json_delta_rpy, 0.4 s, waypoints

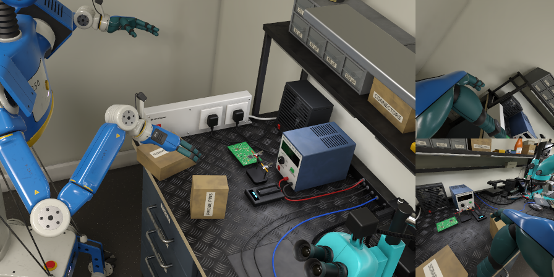R 538 -71 951, 22 60 -77, 91 -42 -7, 96, tips 15 -36 106, 21 130 107, 4 131 108. L 377 432 1051, 81 -58 -8, -56 -80 21, 96, tips 15 12 123, 21 -106 124, 4 -106 125. Base. Camera 613 -1407 2008, 1 80 -60, 99 5 9

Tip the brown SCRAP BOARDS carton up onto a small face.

{"right": {"position": {"x": -77.8, "y": 91.2, "z": -54.0}, "rotation": {"roll": -14.9, "pitch": 2.4, "yaw": -21.0}, "thumb": {"thumb_x": 0.2, "thumb_y": 0.1, "thumb_z": 0.1}, "index": {"index_x": 0.0, "index_y": 0.3, "index_z": -0.4}}, "left": {"position": {"x": 0.1, "y": 0.9, "z": -0.4}, "rotation": {"roll": 0.0, "pitch": -0.1, "yaw": 0.0}}}
